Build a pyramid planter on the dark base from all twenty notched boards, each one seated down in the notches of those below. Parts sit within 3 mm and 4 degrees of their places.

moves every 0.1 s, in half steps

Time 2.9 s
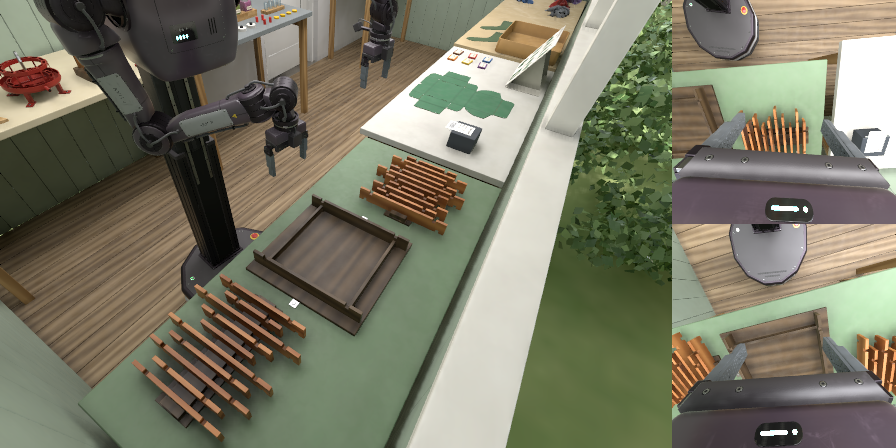C547 R473652453500600500566500575110e387626447 L540626541500600500566500575110e488527586

R496498500 L496498500
hold
Re507498484
Re509498474
R498500498e509496474
Re509496480
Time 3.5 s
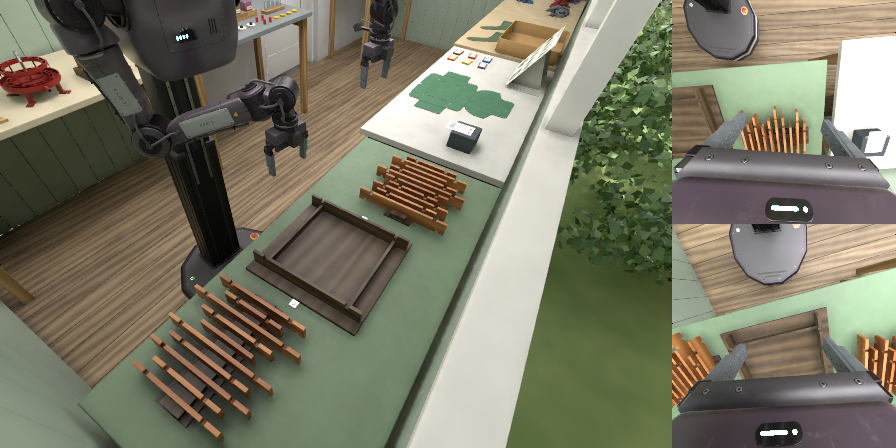C547 R473652453500600500566500575110e388626443 L540626541500600500566500575110e488527586

hold
hold
hold
B501500500
B506502498
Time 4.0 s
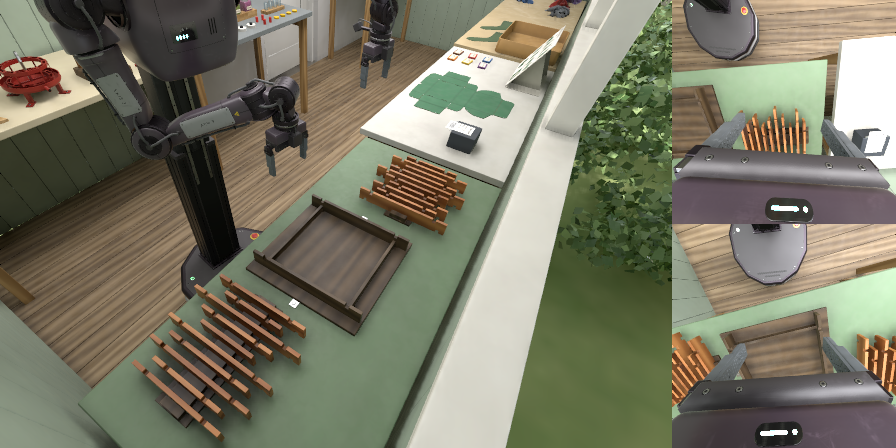C547 R473652453500600500566500575110e389625442 L540626541500600500566500575110e488527586

B516504496
B527506493
B536508490
B543510488
B546511488
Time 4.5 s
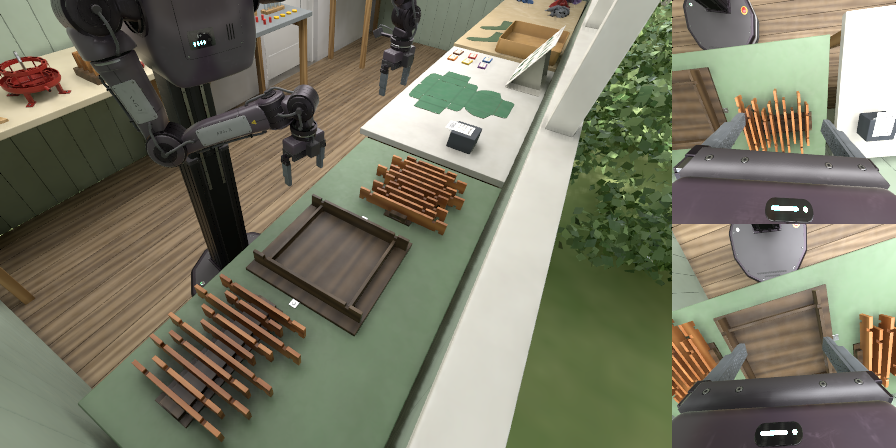C547 R488652441500600500569500573110e401625434 L558626527500600500569500572110e505528575

B547511488
B545511488
B540509489
B532507491
B524506494
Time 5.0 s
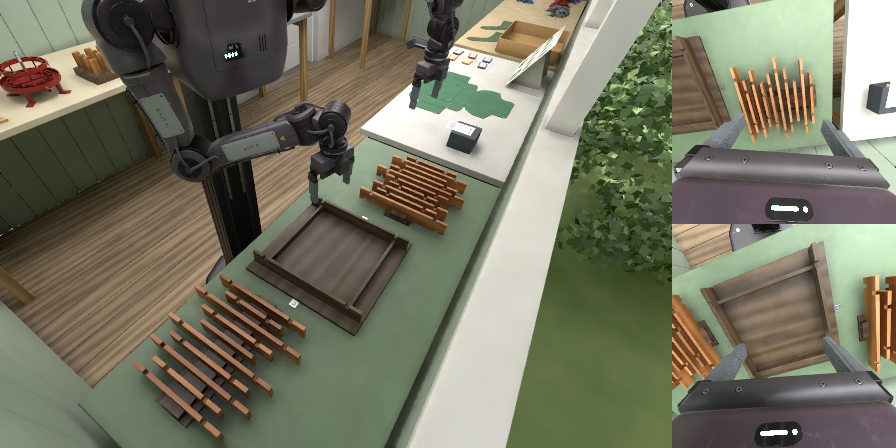C547 R506652426499600500572500570110e419625422 L579626509500600500572500569110e528527559

B514504496
hold
hold
hold
hold
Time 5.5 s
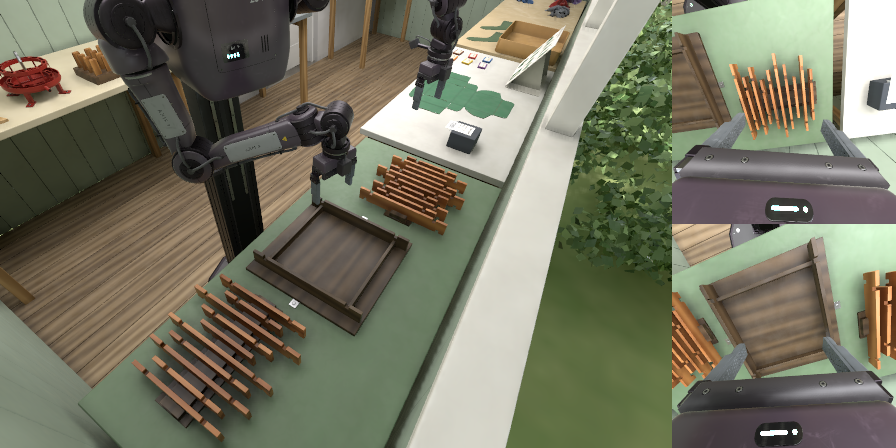C547 R506652425500600500572500569110e421625420 L579625508500600500572500569110e531527557

hold
hold
hold
hold
hold
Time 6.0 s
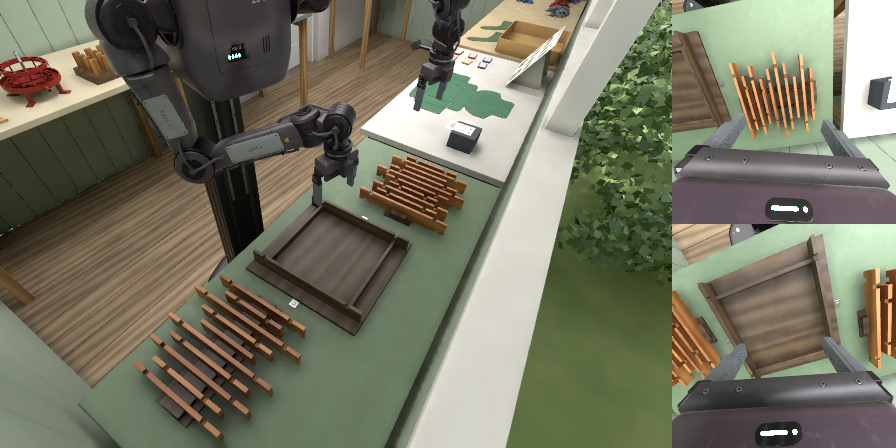C547 R507652425500600500572500569110e422625420 L581626507500600500572500569110e532527556

hold
L496498500
L498502500500502500500
L498504502498506500500
L498508504498510500500e502512504
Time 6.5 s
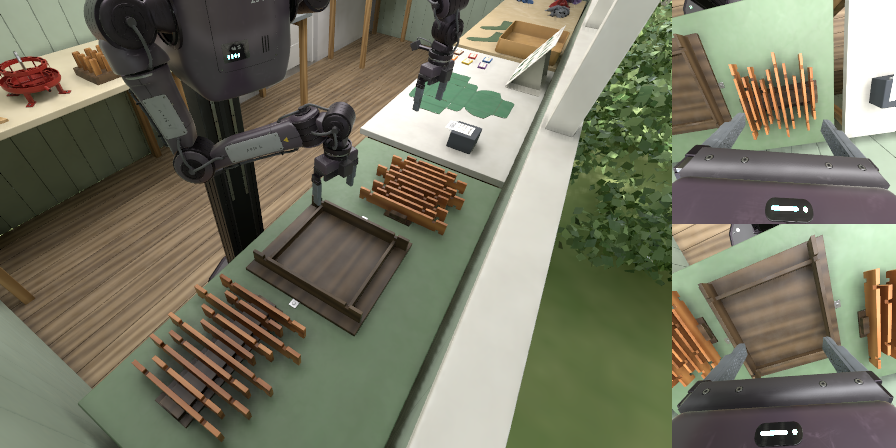C547 R507652425500600500572500569110e422625420 L581627508500600499574501567110e532527556

L496512504498514500500e504520506
L496518504496520502500e506524506
L498522506494524502500e504524506
L498526504494530500500e504528506
L496530502494534500500e506532506
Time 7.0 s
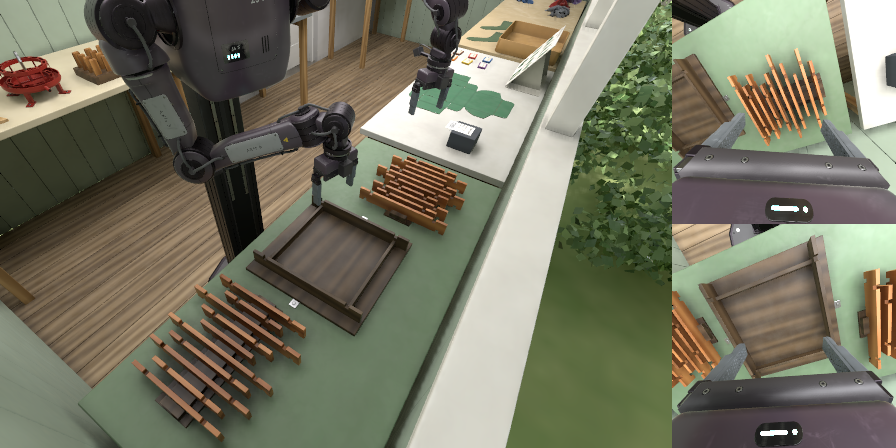C547 R507652425500600500572500569110e422626420 L581633509497600495588505548110e532533558

L496534502494538500500e506536508
L494540500492542500500e508536504
L494544498492546500500e510534500
L494546494492552498500e512540498
L492548490492556498500e514542495
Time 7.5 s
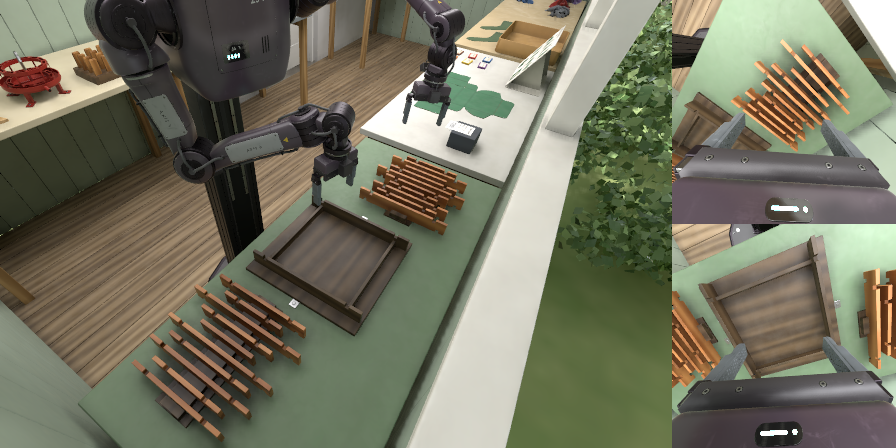C547 R507652425500600500572500569110e422626420 L580646508494599490600507505110e534542560

L492548488492558496500e512542498
L491550486492562494500e514542493
L493548482492566494500e519540487
L491548484492568494500e519534481
L493546482492568492500e519530479
